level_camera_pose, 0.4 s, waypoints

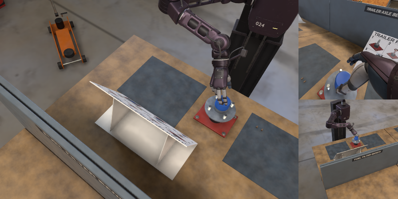R 306 783 537, 41 89 -18, -42 1 -91, 71, tips 12 -2 104, 20 81 106, 6 81 106, -8 34 56, -18 33 50. Base. Camera 974, 0 84 55, 100 0 0
R576696384541589482458501409071t500500500i500500500m500500500r500500500l500500500 B500500500

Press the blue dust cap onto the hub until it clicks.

R576681384541589482458502409071t500500501l500500499
